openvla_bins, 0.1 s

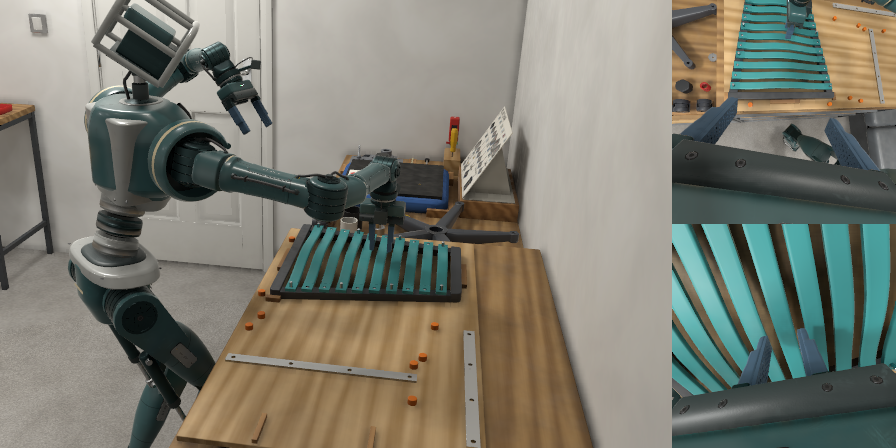R 116 56 1835, -3 92 38, 98 10 -17, 34. L -209 -259 1863, 51 86 5, -39 28 -88, 110. Base. Camera 1641, 3 -92 -38

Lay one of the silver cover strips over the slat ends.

124 128 113 127 139 134 87 128 128 128 128 128 128 255 128 128 128
